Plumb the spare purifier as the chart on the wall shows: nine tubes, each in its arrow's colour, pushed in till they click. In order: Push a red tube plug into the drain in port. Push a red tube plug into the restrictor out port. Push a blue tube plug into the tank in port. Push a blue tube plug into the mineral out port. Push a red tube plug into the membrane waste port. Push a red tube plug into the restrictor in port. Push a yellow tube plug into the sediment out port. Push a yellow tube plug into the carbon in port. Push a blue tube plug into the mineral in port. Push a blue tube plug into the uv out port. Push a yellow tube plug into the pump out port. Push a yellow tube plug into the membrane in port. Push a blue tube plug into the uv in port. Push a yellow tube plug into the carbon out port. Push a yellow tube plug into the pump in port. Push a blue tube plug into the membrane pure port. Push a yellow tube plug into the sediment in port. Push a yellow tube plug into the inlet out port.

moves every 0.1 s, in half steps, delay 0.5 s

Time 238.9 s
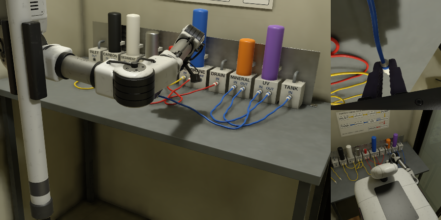C522 R496606559455587521457500410012e485569466

R559500584501578497500
R559504584501578497500e518462545
R557502585502578499500e520450560
R557502585500576500500e520450572
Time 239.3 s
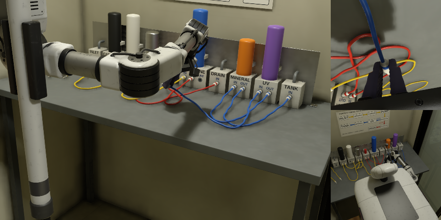C522 R508605576472587541417499444012e487566471

R557506580499574498500e519460582
R553522573501562497500e516470586
R543538560501548497500
R527540537499528498500
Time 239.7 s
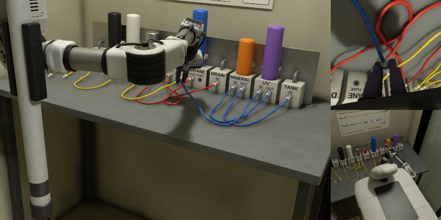C522 R520605593498587550400500497012e491558481

R514532520500512500500
R504520507
hold
R500502500499500498500
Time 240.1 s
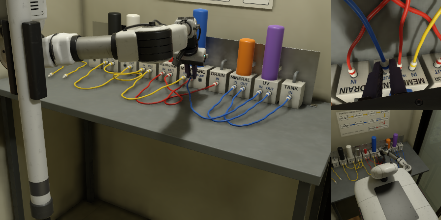C522 R531608609521587545410499543012e495552498

R500500500
hold
hold
R502500503
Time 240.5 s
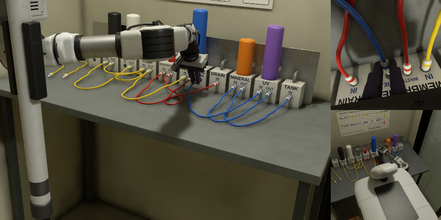C522 R534613613525587543414499551012e495554501

R504498507
R503498510
R504500511
R508500514
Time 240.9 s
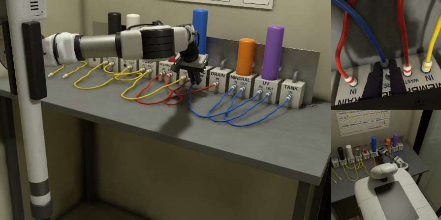C522 R534613613526587543414500551012e495554501

R512500516
R514502524
R518502531
R518502531e500500528
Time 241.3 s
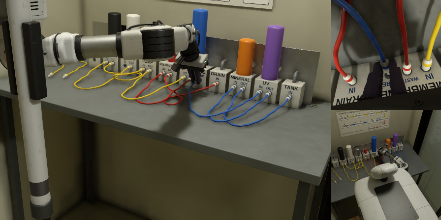C522 R534613615526587543414500551012e495554503

R520502534
hold
R513502522
R505500509
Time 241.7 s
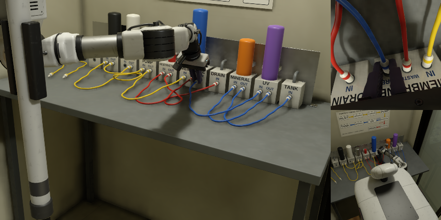C522 R536613617525587542414500551012e496555507

R498500497
R497500495
hold
hold
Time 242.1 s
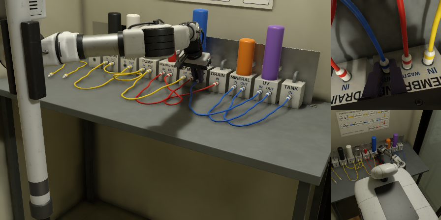C522 R537613619524589540414500551012e496555510

R496500498501500502513
hold
R498500497500500500500
hold
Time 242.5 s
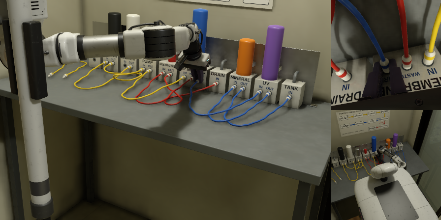C522 R537613619526587543414500551012e496555507

hold
hold
R497496499
R484484493500494500500
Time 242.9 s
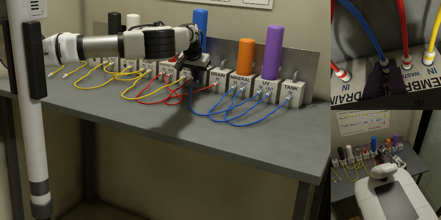C522 R537613619525587543414500551012e496555507

R464472487500484500500
R428472480500466500500e495486456
R391478477500448500505e493496441
R366488475501436502500e493510441
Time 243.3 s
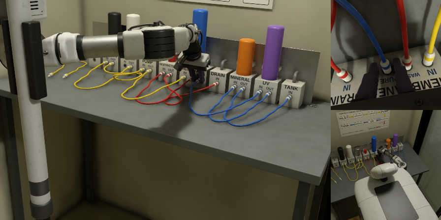C522 R537613618525587543414500551025e496555507

R354494478501428502500e495522452
R350500482501424502500e497526472
R352500486500424500500e500528488
R354500489498424501500e504532507
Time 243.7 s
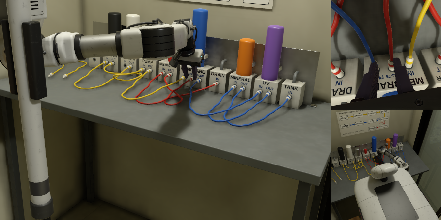C522 R523608614516587547405501531025e495553498

R355500495498422501500e507530528
R359502502499422503500
R363502509499424503500
R370500517500424500500e509516585
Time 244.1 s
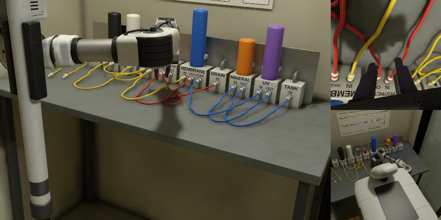C522 R492607610490587549402501479030e494558491

R374500524500424500500e505506602
R380500530498424501500e498506618
R384500536498426501500e487512634
R390500547501426502500e474512644
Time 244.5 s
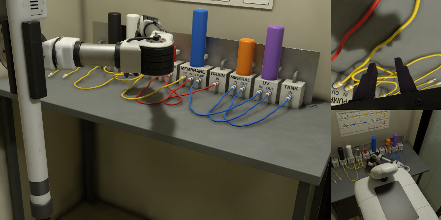C522 R467607610468587538423500436030e495562496

R395500554501426502500e459508650
R398502559500426500500e442504656
R402500566500426500500
R405502571500424500500
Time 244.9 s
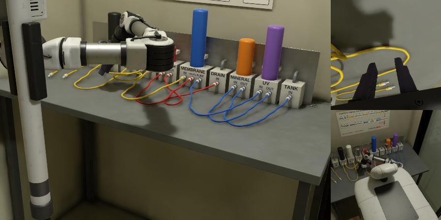C522 R441607615453587516468500405030e496565517

R408502576500424500500e384490649
R409500582502426499500e364480639
R414500586502428499500e341476628
R421502582502432499500
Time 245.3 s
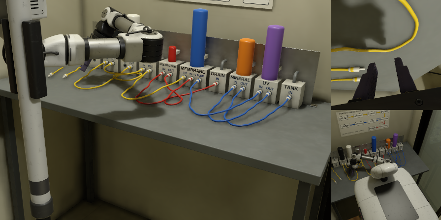C522 R416607629452586486528500404030e484567556

R432504573502440499500
R451508550502456499500
R471510529502474499500
R489508513502488499500
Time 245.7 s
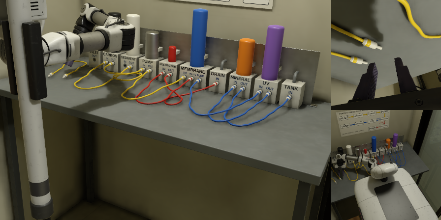C522 R398607646466586463574500432030e455564586

R499504505
hold
hold
R495508487500484500496
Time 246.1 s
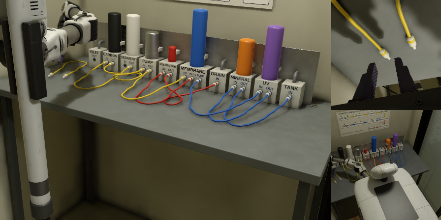C522 R386608656480586454592500460030e427563598

R486516473500466500500
R486524473500466500500
R490526480500476500500
R496534481500488500500
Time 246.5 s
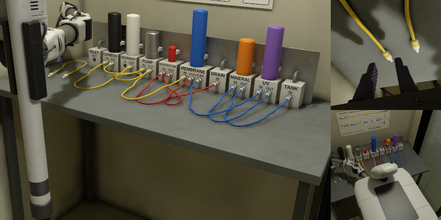C522 R386609657481586454593500462030e425563598

R496540481
R497536488e515490498
R498528492500500500474
R501512497
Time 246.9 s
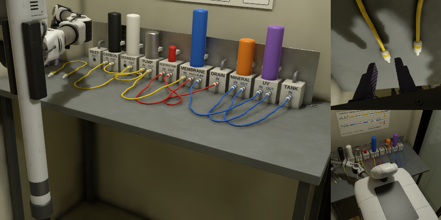C522 R384612653490587451598500480026e425564598

R499506498
hold
hold
hold
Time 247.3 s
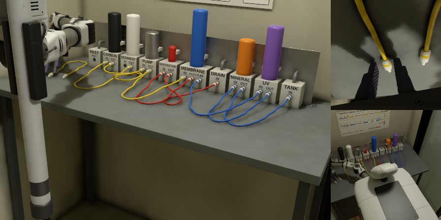C522 R383620650492587451599500484014e428565598

R500486500
R499462498
R498428497e503456498
R496408493e499432498
R492400486e500418493
R488400479e503428489
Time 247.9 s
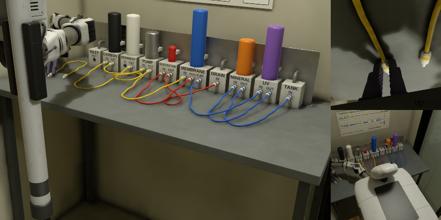C522 R383620649492587451599500484012e428565598

R486398476e504440488
R484398473e503450489
R483400471498510501500e510450485
R483404471500522500500e518450480
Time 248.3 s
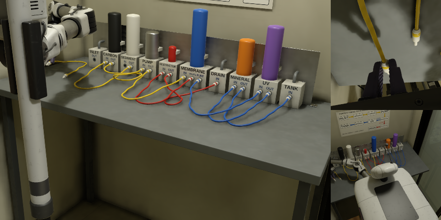C522 R382603648492587451599500484012e429553597

R488416472500542500500
R494436471500558500500
R507464473498570501500
R518486475498576501500
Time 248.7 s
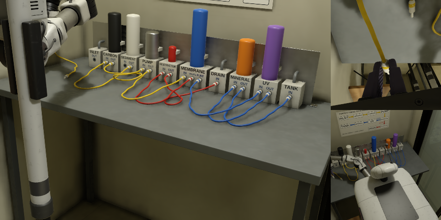C522 R379582642491587451598500482012e430541594

R528498476501578502500e609508440
R535500477501578502500e608528438
R543500474501578502500e602528430
R547500474500578500500
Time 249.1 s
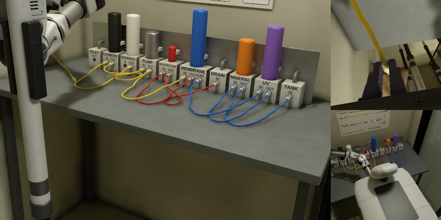C522 R377568636474587458585500447012e442533587

R553500471500578500500e586506407
R558498472500576500500
R566500482498576501500
R575500493498576501500e549486403
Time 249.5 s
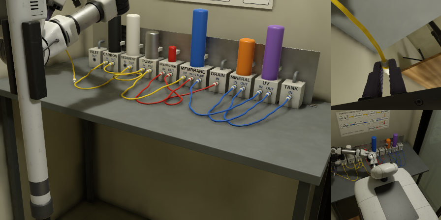C522 R384568631455587479543500410012e464537573

R584500508500576500500e539492414
R592500522500578500500e527486424
R595502530500578500500e520492439
R594508533499578498500e512492451
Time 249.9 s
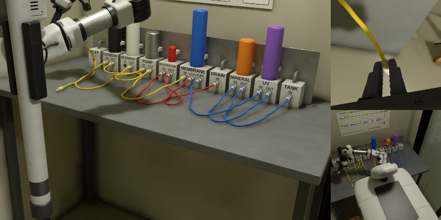C522 R396568626450587506489500401012e480536553

R590530535500576500500e512504465
R589552536500576500500e508504474
R584570539500578500500e508514493
R577578540499578498500e501506509
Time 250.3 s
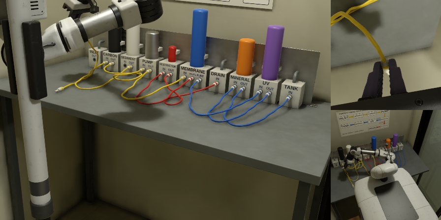C522 R415568629461586531438500422012e487534536

R571580544500578500500e497514530
R566580549500578500500e492522549
R558582554500576500500
R548584557499572498500
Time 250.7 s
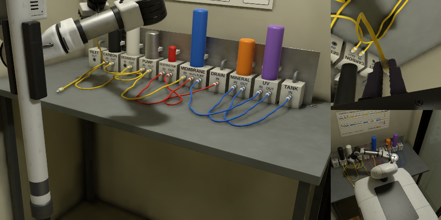C522 R434577637483587547406500466012e489535531

R538582556501558497500
R530578550501542497500e478532564
R522564536500522500500e484528544
R512544521500508500500
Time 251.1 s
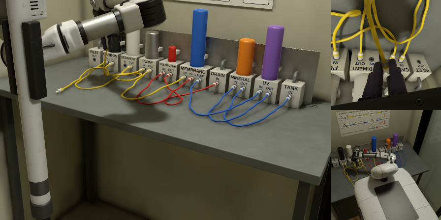C522 R446592645507587549401499515012e488538536

R505522509
hold
hold
hold
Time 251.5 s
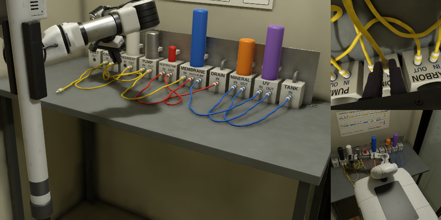C522 R454608656525587543413500550012e484543551

R500500504497500502500
R501500509493500504500
R503500510
R505500509
R506500510
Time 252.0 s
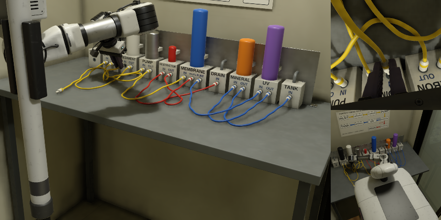C522 R455612658526586543414500551012e483546554

R507500512
R507500512
R508500514
R513500522
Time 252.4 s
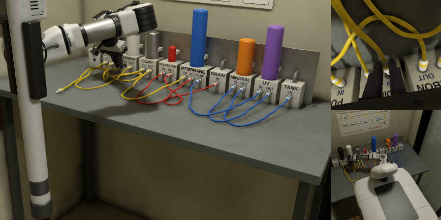C522 R456612659524588540414500551012e482547556

R517500529
R518500531
R519502533e493502511
hold
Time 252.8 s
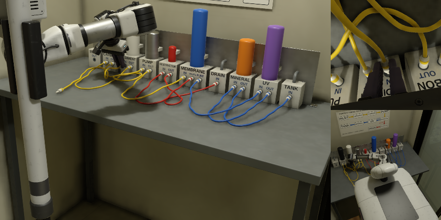C522 R457612661524588540414500551012e481548557

hold
R507500512
R500500500
R498500497
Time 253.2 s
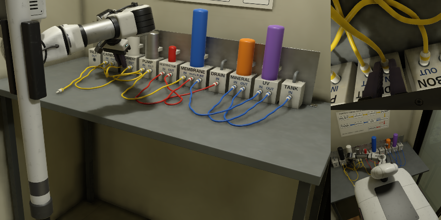C522 R458612663523590537414500551012e480549559

hold
hold
R499500498500500500513
hold
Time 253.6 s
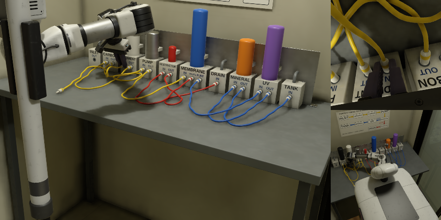C522 R458612664523589539414500551012e480548559

hold
hold
R499498498
R495488491500496500500
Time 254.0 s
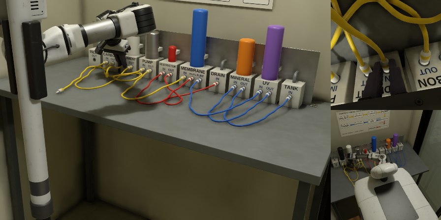C522 R458612664524588541414500551012e481548558

R489476486500488500500
R480472475500470500500e518486464
R473478467500452500505e523490453
R468488461500438500500e528502446
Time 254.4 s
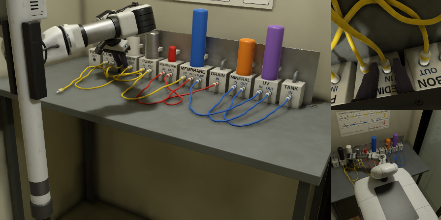C522 R458612663524588541414500551025e481548558

R465496460500432500500e530518445
R464502459501430502500e528526449
R464502459501428502500e523530453
R464500459500428500500
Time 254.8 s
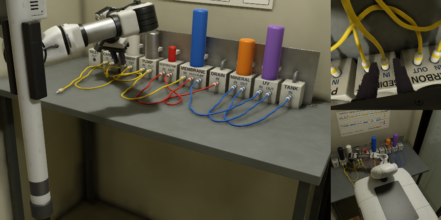C522 R454607658516588545405500533025e484546551

R464500459500428500500
R464500459500426500500
R464502459500426500500e507540489
R464500459500428500500e500534504
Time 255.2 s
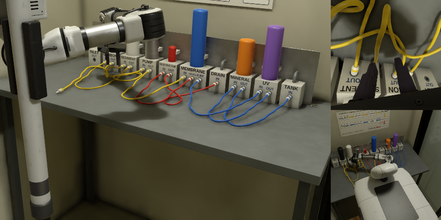C522 R447607650492588547401500483030e490550540

R465500460500428500500e502532511
R464500459498428501500e495532519
R464502459498428501500e492524526
R462502460501426502500e490522529
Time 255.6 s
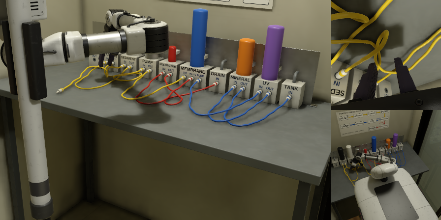C522 R439607641469588537423500436030e492559536

R464500459501426502500e487516536
R464498459500428500500e484510540
R464500459500428500500e482504544
R465500460500428500500e481504542
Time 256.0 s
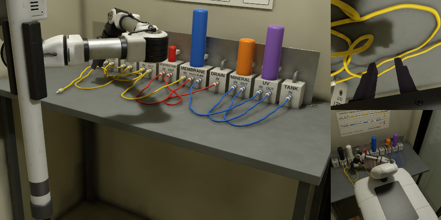C522 R433607634456587520459500409030e492564538

R465502460498428501500e476504549
R464500459498428501500e475500548
R464502459498428501500e474502546
R464498459500428500500e474492543
